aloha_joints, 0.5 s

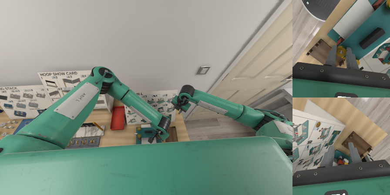R joints 38 52 -62 119 -123 90 104, 447 -250 200, 0 1 -100, -72 -70 0, 37. L joints 78 -9 -127 103 -112 60 -116, 303 -103 123, -1 0 -100, 84 53 0, 24. Torso joints 908. Base. Camera 127 -5 839, 58 -4 -82, -6 -100 0
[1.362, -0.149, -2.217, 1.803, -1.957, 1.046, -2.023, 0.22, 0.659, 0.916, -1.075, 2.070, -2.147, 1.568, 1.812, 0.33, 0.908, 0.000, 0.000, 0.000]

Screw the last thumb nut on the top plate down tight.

[1.369, -0.155, -2.219, 1.802, -1.962, 1.038, -2.064, 0.35, 0.658, 0.918, -1.075, 2.069, -2.147, 1.567, 1.812, 0.33, 0.908, 0.000, 0.000, 0.000]
